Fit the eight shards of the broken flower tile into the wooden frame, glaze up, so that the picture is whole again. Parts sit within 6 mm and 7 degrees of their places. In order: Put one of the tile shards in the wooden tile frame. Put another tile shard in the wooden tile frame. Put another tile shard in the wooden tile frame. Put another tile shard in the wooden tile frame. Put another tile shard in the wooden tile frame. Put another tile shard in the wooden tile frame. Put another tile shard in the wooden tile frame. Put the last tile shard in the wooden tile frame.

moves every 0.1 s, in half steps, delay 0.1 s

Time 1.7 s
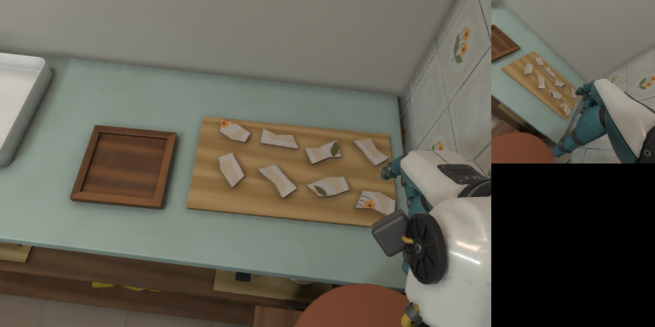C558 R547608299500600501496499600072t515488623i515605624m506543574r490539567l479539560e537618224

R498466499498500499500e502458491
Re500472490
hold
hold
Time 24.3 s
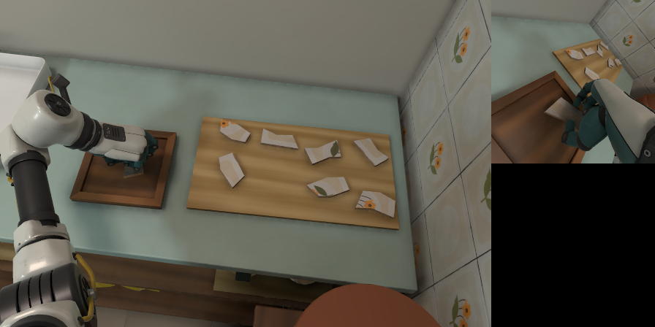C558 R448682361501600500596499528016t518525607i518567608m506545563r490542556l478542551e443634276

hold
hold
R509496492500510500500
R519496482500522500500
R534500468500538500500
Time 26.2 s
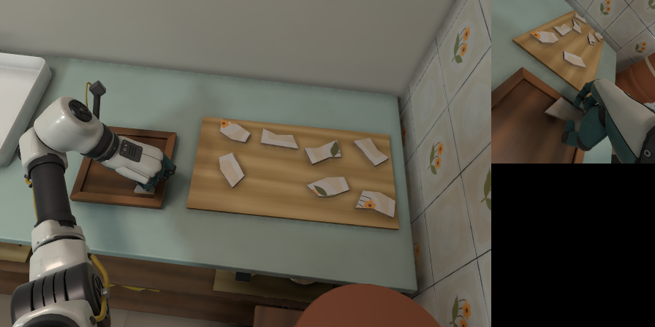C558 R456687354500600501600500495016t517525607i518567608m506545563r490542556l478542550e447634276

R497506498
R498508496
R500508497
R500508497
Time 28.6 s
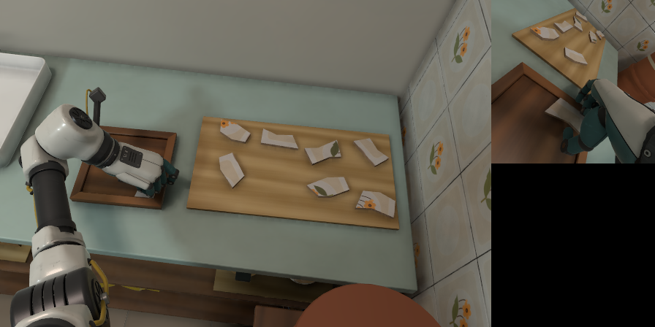C558 R456690353500600501600500495034t515513609i515580610m506544574r490540566l478539559e447635275

R503470500
R509460504500498500500i500499499
R528462519500494500500
R552470537500490500500
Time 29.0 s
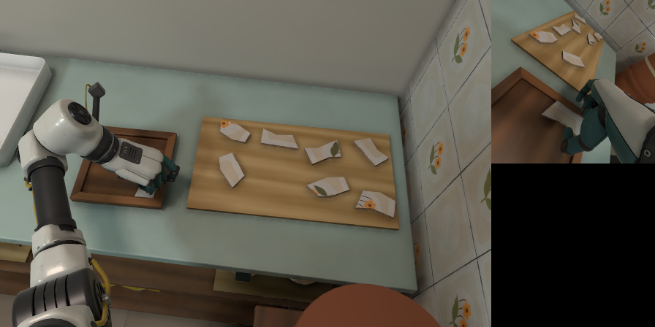C558 R457686353500600501600500495034t515513609i515581610m506544574r490541566l479539559e448635275

R585482554500482500500
R612490567500472500500
R631496569500464500500
R636494563500458500500
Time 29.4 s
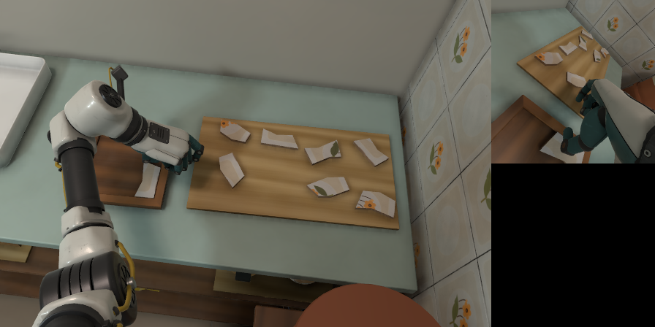C558 R471682363500600500600500507034t515513609i515581610m506544574r490541566l479539559e457633281

R637494551500452500500
R632494537500446500500
R626496523503440500500
R623496510503436500500
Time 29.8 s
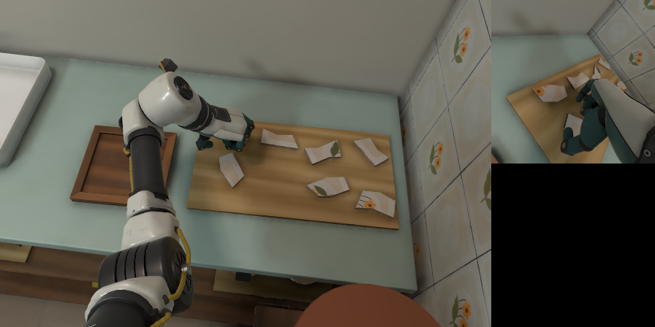C558 R498682375499600499593501537034t515513609i515581610m506544574r490541566l479539559e475630284

R618496494503432500500
R613494480500426500500
R605496464500420500500
R601494453502416501500
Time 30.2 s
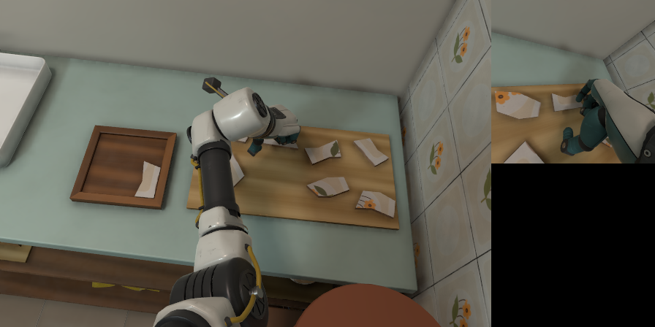C558 R521682375500600499568501574034t515513609i515580610m506544574r490541566l479539559e499628276

R583494447502424501500
R565494447502432501500
R553496447502440501500
R549498449500444500500
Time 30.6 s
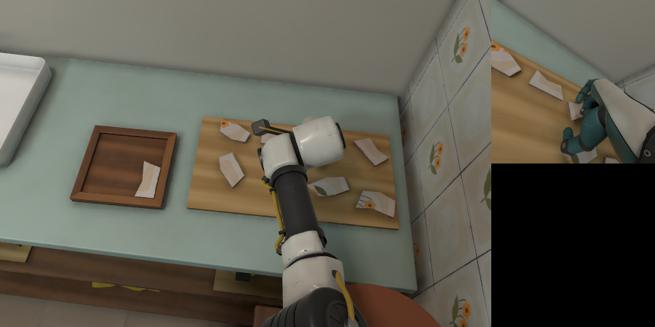C558 R538682367500600499523501597034t515513609i515580610m506544574r490541566l479539559e523616264

R543498450499448502500
R537498451499452502500
R529498455500460500500
R521498463500468500500
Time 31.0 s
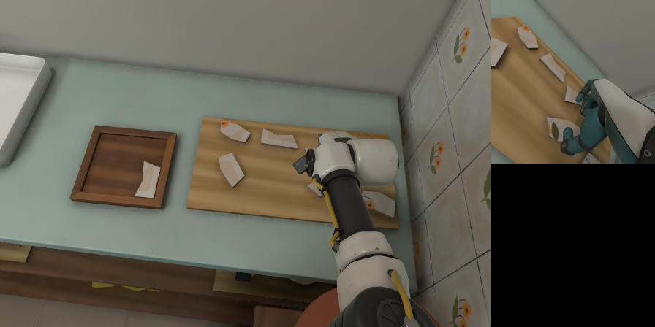C558 R548682358500600499487501599034t515513609i515580610m506544574r490541566l479539559e534603262

R508496479499482502500
R500494490499492502500
R495496496
R495496496500500500500
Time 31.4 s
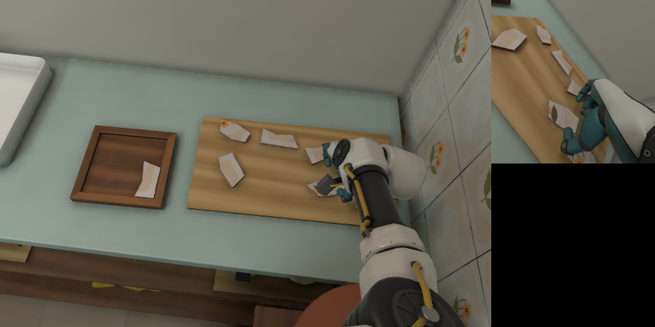C558 R551683353500600500473500596034t515513609i515580610m506544574r490541566l479539559e536598262

R497496498
hold
R498500496
R497508498
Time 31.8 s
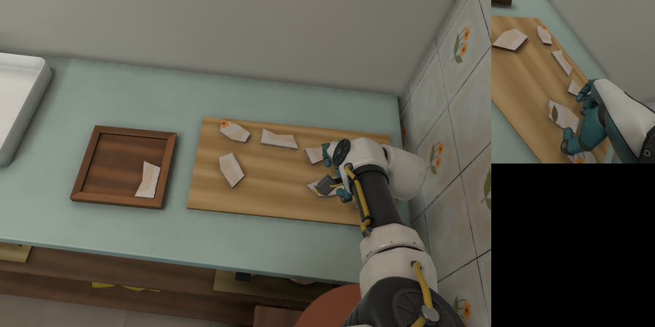C558 R551683353500600500473500596034t515513609i515580610m506544574r490541566l479539559e536598262

R497518498
R496526499
R497530500
R497526500
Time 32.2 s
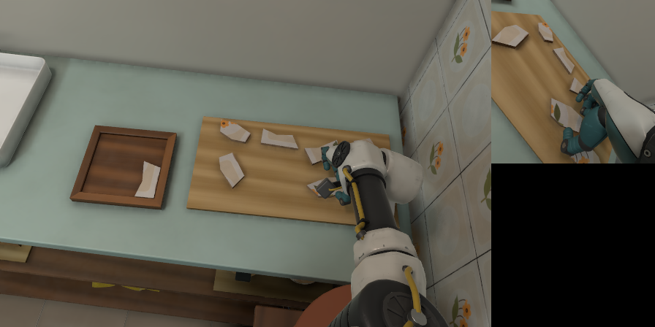C558 R551685353500600500473500596034t515513609i515580610m506544574r490541566l479539559e533602263

R497520498501500498500
R495510496
R495504496
hold
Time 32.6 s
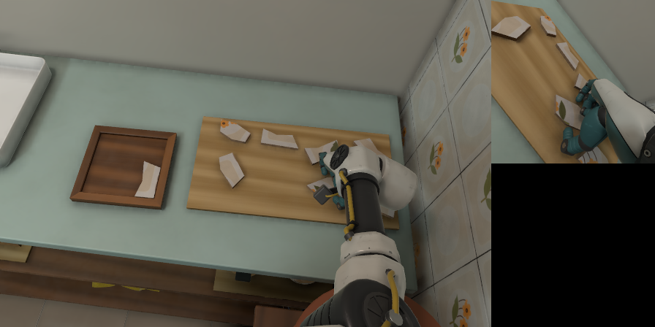C558 R551691353500600500473500596034t515513609i515580610m506544574r490541566l479539559e530607264

R498496499500500500500
R498496499
hold
Rt501504497i501496498
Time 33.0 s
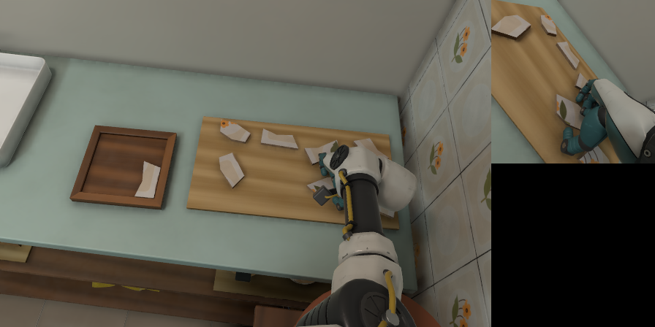C558 R551692353500600500473500596034t515513609i515580610m506544574r490541566l479539559e529608265

Rt501506497i501495498
Ri501495498
Rt500505499i500497499
Rt500504500i500495500
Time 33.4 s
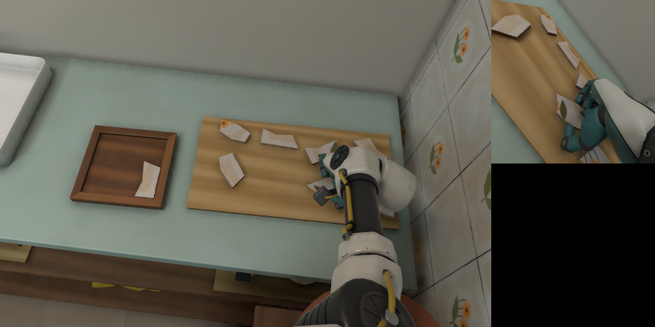C558 R551692353500600500473500596028t516517607i516576608m506544574r490541566l479539559e529608265

Ri501495500
Rt500499500i500499500
Rt500502499i500497498m500500499r500500499l500500499
Rt500503499m500500497r500500497l500500498
Rt501504499i501496499l500500497
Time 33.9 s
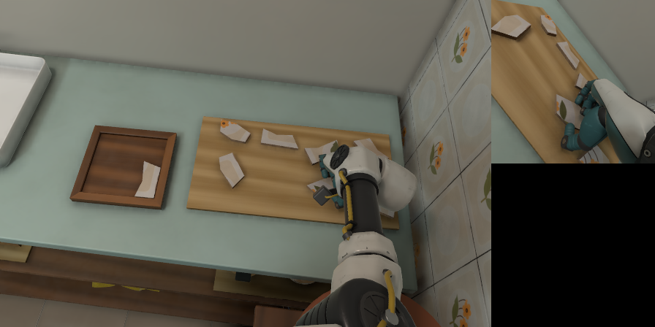C558 R551692353500600500473500596024t516520606i516573607m506544573r490541565l479539559e529608265

Ri501495499m500500497r500500497
Rt501505499m500500497r500500497l501501498
Rt500506499i501493498m500500497l501501498
Rt500507499m500500497r500501497l500501498
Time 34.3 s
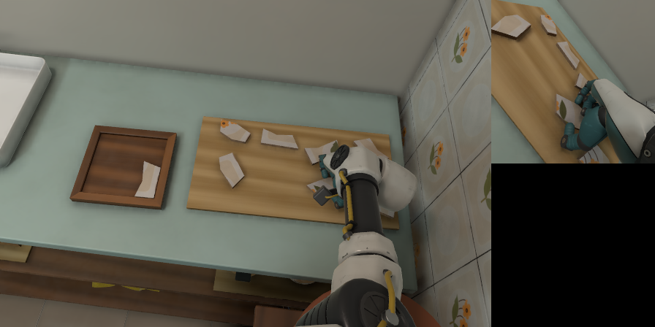C558 R551692353500600500473500596024t517520606i517574608m506544570r490540562l479539556e529608265

hold
Rt500508498i501491497m500500497r500501498l500501498
R494496498
Rt500509498i501490497m500501497r500501498l500501498
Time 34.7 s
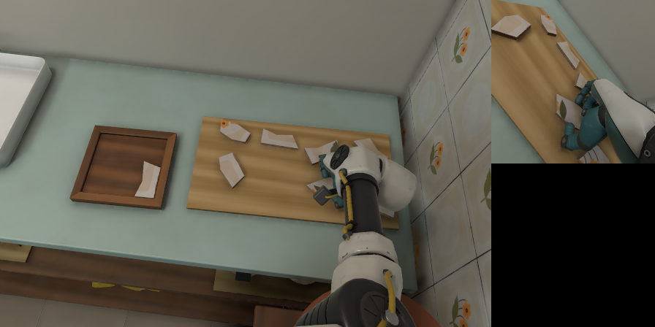C558 R551692353500600500473500596024t517520607i516573608m506544566r490541559l478541553e529608265

R494496498
hold
Rr500501498l500500499
hold
R497492498
R497482498
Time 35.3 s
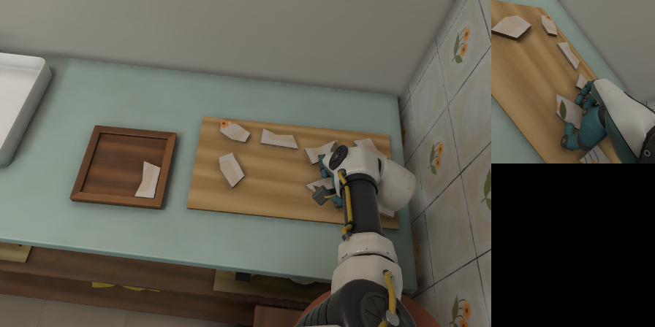C558 R551692353500600500473500596024t517520607i516573608m506545564r490543556l478542551e529608265

R496470499
R494460501
R486454509
R472456527
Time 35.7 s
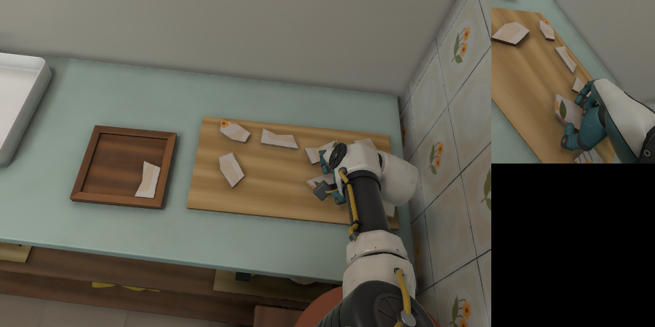C558 R550688354500600500473500596024t517520607i516573608m506545564r490543556l478542551e532604263

R452466547500504500500
R428482566500508500500
R408490576500516500500
R393494575500524500500
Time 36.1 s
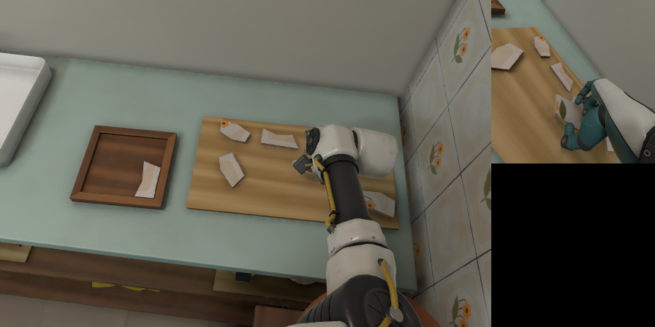C558 R540682364500600500476500597024t517520607i516573608m506545564r490543556l478542551e530606266

R385494566501532498500
R377496553501540498500
R374498537501550498500
R370498522501560498500
